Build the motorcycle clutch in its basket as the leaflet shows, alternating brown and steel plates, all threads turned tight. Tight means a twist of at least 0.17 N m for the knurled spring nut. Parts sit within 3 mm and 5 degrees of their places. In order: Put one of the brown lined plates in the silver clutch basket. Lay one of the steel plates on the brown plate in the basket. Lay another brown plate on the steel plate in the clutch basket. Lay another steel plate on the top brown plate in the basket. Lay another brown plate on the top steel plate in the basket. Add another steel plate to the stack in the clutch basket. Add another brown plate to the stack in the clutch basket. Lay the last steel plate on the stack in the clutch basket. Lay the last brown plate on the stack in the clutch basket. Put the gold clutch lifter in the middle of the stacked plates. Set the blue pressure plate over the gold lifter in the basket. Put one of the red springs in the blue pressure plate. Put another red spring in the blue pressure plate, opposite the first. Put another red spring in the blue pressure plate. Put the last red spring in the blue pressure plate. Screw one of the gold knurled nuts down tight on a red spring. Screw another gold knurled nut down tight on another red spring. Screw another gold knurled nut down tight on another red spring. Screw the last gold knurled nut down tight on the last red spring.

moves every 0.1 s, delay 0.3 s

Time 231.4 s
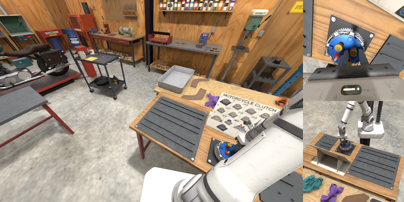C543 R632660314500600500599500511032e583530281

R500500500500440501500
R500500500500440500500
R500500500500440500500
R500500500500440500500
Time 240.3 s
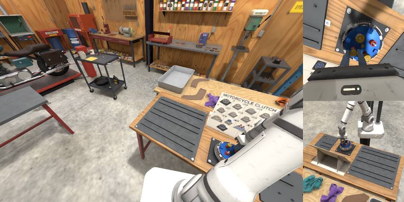C543 R632661314500600500405500531023e584530282

R500500500500560500500
R499500500500560499500
R499500500500560499500
R499500500500560500500
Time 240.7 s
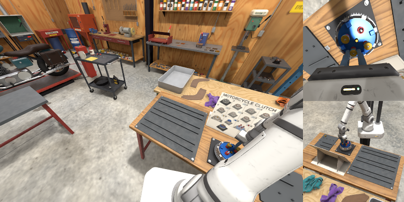C543 R632661314499600500463500593023e584530282

R499500500500560500500
R499500500500560500500
R499500501500560500500
R500500501500561500500
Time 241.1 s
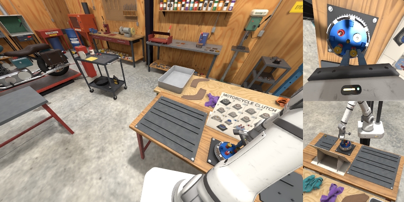C543 R632661313500600500556500583023e583530282

R500500501500561500500
R500500501500560499500
R500500501500560499500
R500500501500560499500
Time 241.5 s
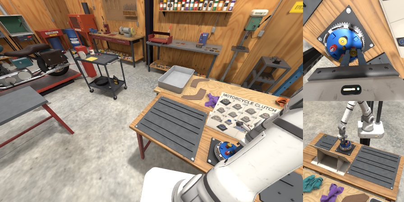C543 R632661313500600500598500520023e584530282

R500500501500556499510
R500500501500536499509
hold
hold
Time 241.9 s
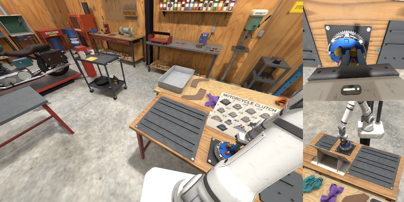C543 R632661313500600500580500440023e584530282

R500500500500496500500
R500500500500476500500
R501500500500454500500
R500500500500442500500
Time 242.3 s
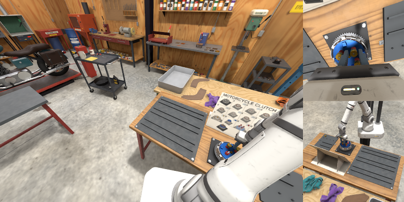C543 R632661314500600500573500432032e584530282

R500500500500440501500
R500499500500440501500
R500499500500440500500
R500500499500440500500
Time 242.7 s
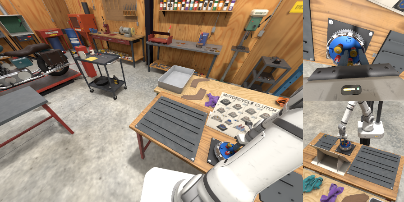C543 R632661314500600500600500500032e584530282

R500500500500440501500
R500500500500440501500
R500500500500440501500
R500500499500440500500
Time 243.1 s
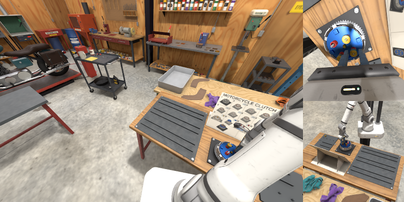C543 R632661314500600500556500583032e584530282

R500500500500440500500
R500500500500440500500
R500500500500439501500
R500500500500439501500
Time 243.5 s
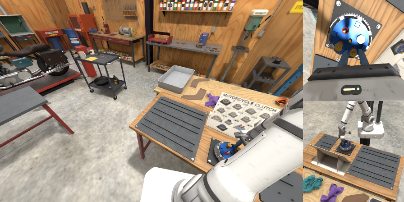C543 R632661313500600500483500599032e584530282

R500500500500440500500
R500499500500440500500
R500499500500440500500
R500500500500440500500
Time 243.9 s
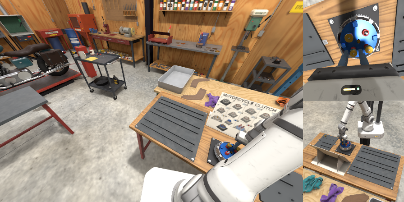C543 R632661314500600500413500550032e584530282

R500500500500440500500
R500500500500440500500
R500500500500440500500
R500500500500440500500
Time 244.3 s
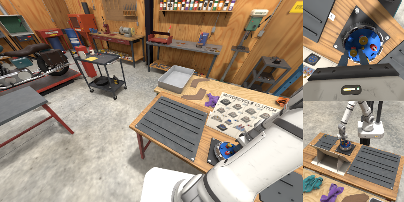C543 R632661314500600500410500456032e584530282

R500500500500444500468
R500500500500464500500
R500500500500486500500
hold
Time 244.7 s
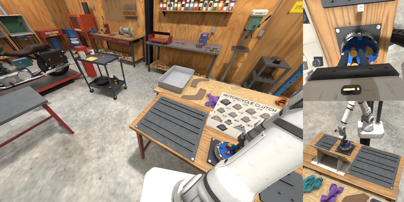C543 R632661314500600500464500407032e584530282

R500499500500500500500
hold
hold
hold
hold
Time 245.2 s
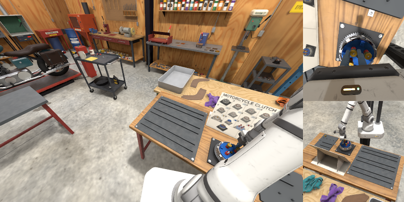C543 R632661313500600500476500403023e584530282

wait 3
R500498500500524500500
R500498500500548500500
R500498500500559500500
R500498500500560500500
R500498500500560500500
R500498500500560500500
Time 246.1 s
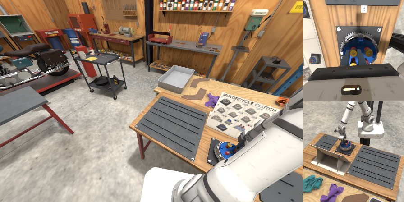C543 R632661313500600500437500422023e584530282

R500498500500560499500
R500498500500560499500
R500498500500560500500
R500498500500560500500
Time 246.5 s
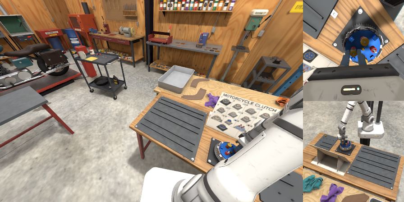C543 R632661313500600500400500498023e584530282

R500498500500559500500
R500498500500559500500
R500498500500560500500
R500498500500560499500
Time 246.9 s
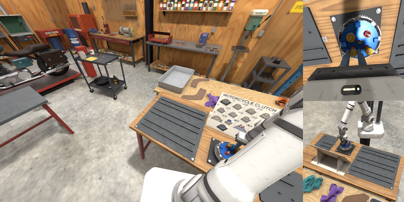C543 R632661313500600500434500575023e584530282

R500498500500560499500
R500498500500560500500
R500498500500560500500
R500498500500558500500
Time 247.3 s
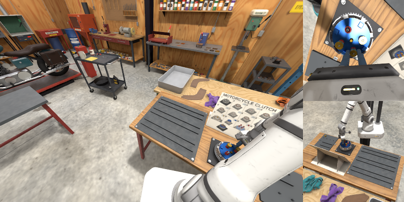C543 R632661313500600500514500599023e584530282

R500498500500547499500
R500498500500533499500
R500498501500518500500
hold
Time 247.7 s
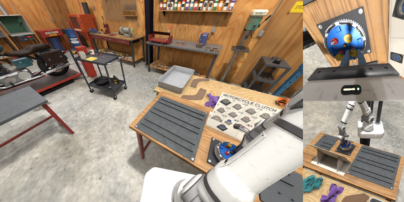C543 R632661313500600500583500556023e584530282

hold
R500498500
R500498500500502500500
R500498500500510500500
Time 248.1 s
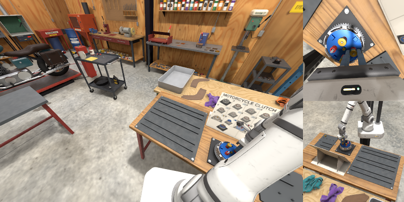C543 R632661314500600500593500536022e584530282

R500498500500517500500
R500498500500513500500
R500498500500506499500
hold
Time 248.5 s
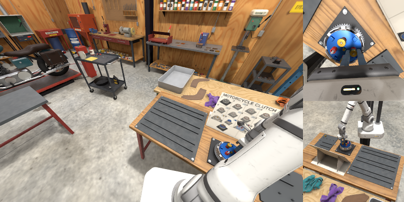C543 R632661313500600500597500524023e584530282

hold
hold
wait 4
R500497500500500500513
hold
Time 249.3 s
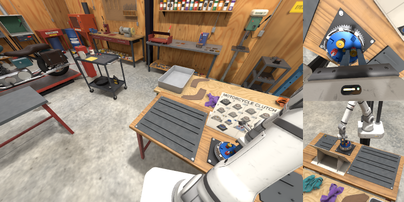C543 R632661313500600500598500520023e583530282

hold
hold
hold
hold
hold
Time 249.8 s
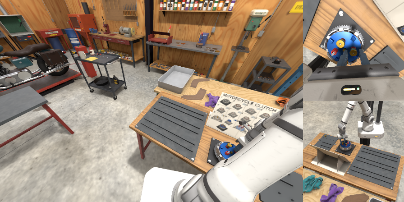C543 R632660314500600500598500520036e583530281

hold
R500501500
R500502500
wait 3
R500490500
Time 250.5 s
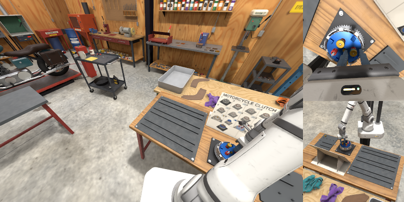C543 R632661314500600500598500520036e584530282

R501480498500499500500
R507475490500491500500
R515477480500481501500
R524487469500471501500
R530497461500463500500
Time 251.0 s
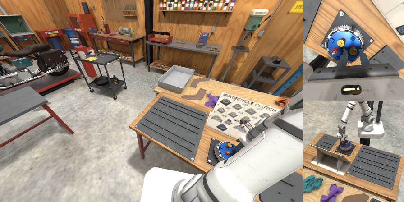C543 R633656313500600500598500522036e580528278

R532504457500459500500
R533506457500458500500
R533509458499458500500
R532511458499458500500
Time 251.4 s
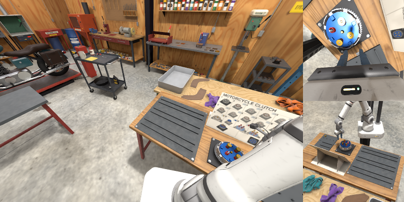C543 R645652297500600501574500568036e584528272

R532514458500458500500
R532516459500459500500
R531517459499459500500
R531517460499458500500
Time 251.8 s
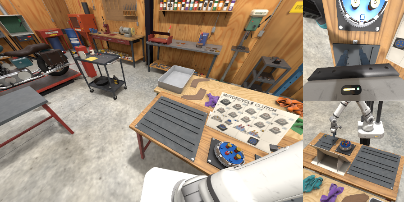C543 R657655281500600500529500596036e594532265

R531517460500458500500
R531518460500459500500
R530517461500460500500
R528515464500462500500
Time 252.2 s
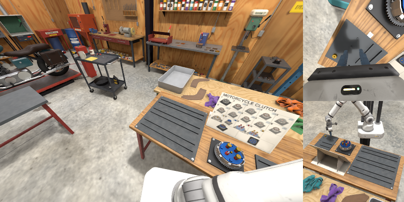C543 R670662264499600500470500595036e606540258

R522512471500470499500
R515508480499480499500
R507504490499490499500
hold
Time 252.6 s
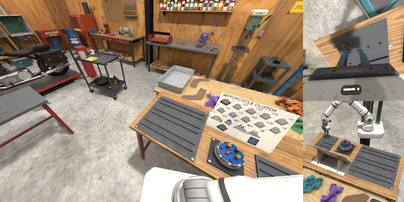C543 R682669249499600500424499565036e615549251

R500500500500499500500
hold
hold
R500508501
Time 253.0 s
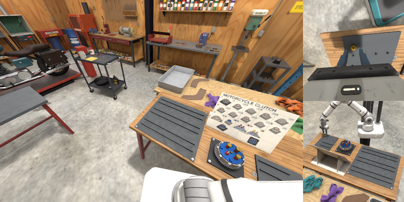C543 R685671245500600500416500554036e616550249

R501516501
R501521501
R501520501
R500518500
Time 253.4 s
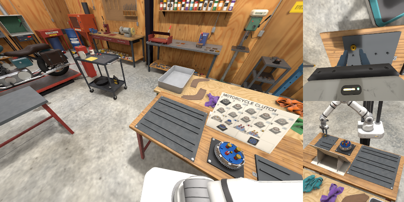C543 R686673245500600500416500554036e618552249

R501515500
R500509500
hold
hold
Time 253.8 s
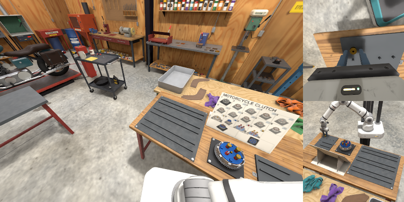C543 R686681245500600500416500554036e622557249

hold
R500500500500500500465
hold
hold
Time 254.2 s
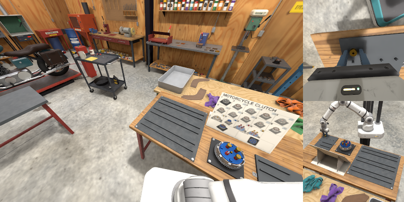C543 R686682245500600500416500554036e622557249

hold
hold
hold
hold
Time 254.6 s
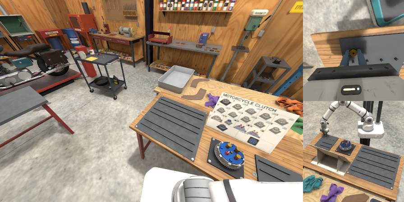C543 R686682245500600500416500554023e622557249

hold
R499491500
R497481502500499500500
R490473509500490500500
R481472518500479500500
R473475526500470500500
R467480531500464501500
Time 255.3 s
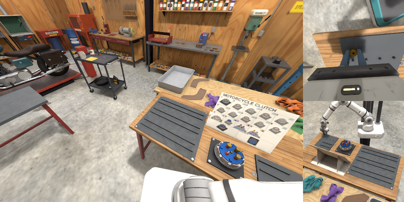C543 R685677246500600500415500552023e618552250

R464484534500462501500
R463485534501461501500
R463484534501461501500
R463484534500461500500
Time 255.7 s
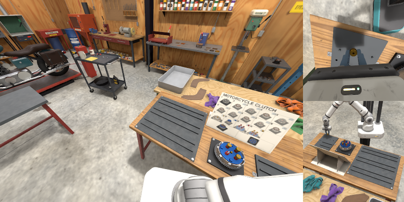C543 R671667259500600499400500503023e607541257

R464485534500461500500
R463485534500461501500
R464485534501462501500
R463486535501462501500
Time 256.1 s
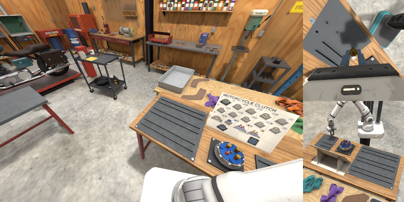C543 R657662271501600499411500454023e595532263

R463489535500461501500
R463492535500460500500
R463494535501461500500
R462497535501462501500
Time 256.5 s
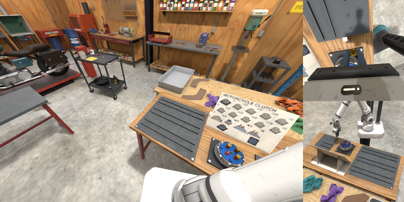C543 R642656286500600500449500414023e582526268

R464500534500463501500
R467501532500465501500
R474501525501473501500
R482501517501482501500
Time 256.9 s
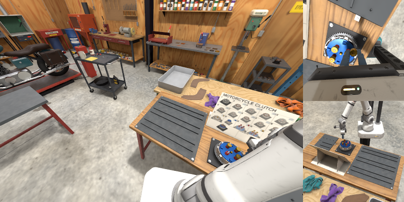C543 R626654300500600500504500400023e573524273

R491501509500491500500
R497500503500497500500
R500500500
hold
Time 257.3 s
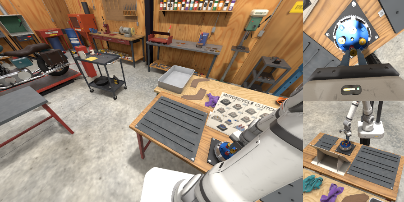C543 R616654310500600500539500408023e569523275

hold
hold
R500503499
R500507499
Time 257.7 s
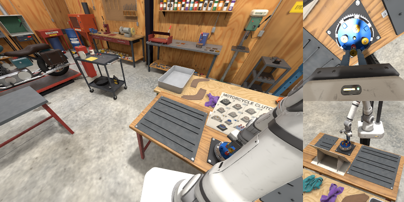C543 R615655310500600500539500408023e569523275

R500510499
R500509500
R500509500
R500508500
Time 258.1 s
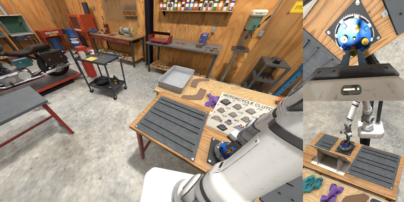C543 R615656310500600500539500408023e571524277

R500505500
hold
R500501500
hold
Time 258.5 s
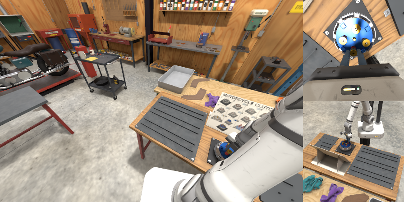C543 R615660310500600500539500408023e573525278

R500501500500504500500
R500501500500523500500
R500501500500544500500
R500501500500555499500
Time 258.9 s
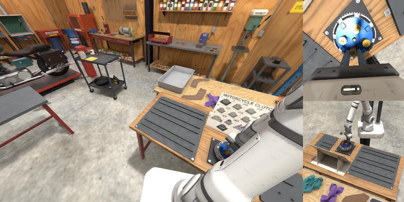C543 R615660310500600500538500407023e573525278

R500501500500558499500
R501501500500558500500
R500501499500558500500
R500501499500558500500
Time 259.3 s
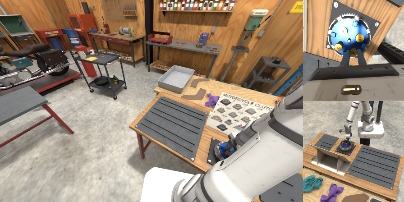C543 R616660310500600500459500409023e573525278

R500501499500558500500
R500501499500558500500
R500501499500558500500
R500501499500559500500
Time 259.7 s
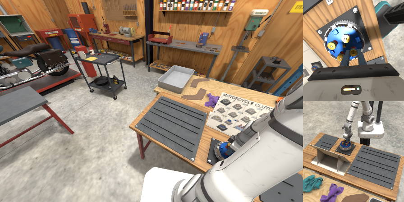C543 R616660310500600500409500459023e574525278

R499501499500559500500
R499501499499558500500
R499501499499558500500
R499501499500558500500
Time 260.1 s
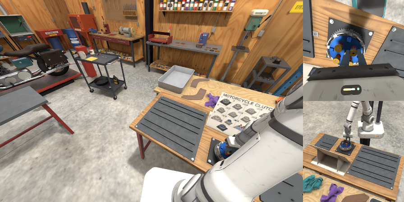C543 R616660310500600501413500550023e574525278

R499501499500558500500
R498501499500558500500
R498501500500558500500
R498501500500558500500
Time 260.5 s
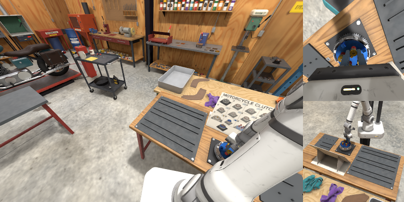C543 R616660310500600500478500598023e574525278

R498501500500558500500
R498501501500559500500
R499501501500558500500
R499500501500558500500
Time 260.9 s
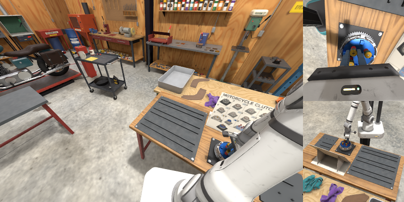C543 R616660310500600500557500582023e574525278

R499500501500558500500
R499500502500558500500
R500500502500558500500
R500500502500558499500
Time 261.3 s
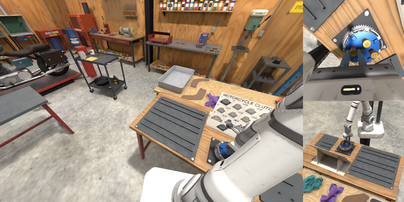C543 R616660309500600500597500523023e574525278

R500500502500555499510
R500500502501535499509
R501500502501514499500
R500500501500503500500
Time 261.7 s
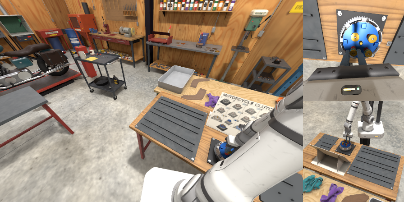C543 R616660310500600499584500445023e574525279

R500500500500496500500
R500500500500476500500
R500500500500454500500
R500500500500442501500
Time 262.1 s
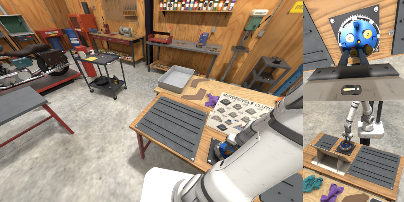C543 R616660310500600500577500437032e574525278

R500500499500440501500
R500500499500440500500
R500499500500440500500
R500499500500440500500
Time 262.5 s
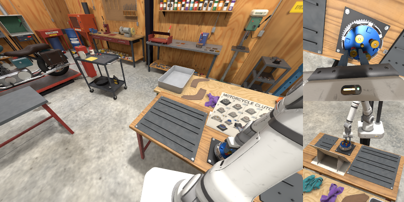C543 R616660310500600500599500517032e574525278

R500500500500440500500
R500500500500440501500
R500500500500440501500
R500500500500440500500
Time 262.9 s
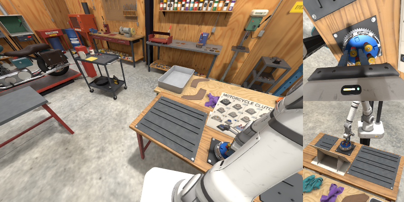C543 R616660310500600500559500580032e574525278

R500500500500440500500
R500499500500440500500
R500500500500440500500
R500500500500439500500
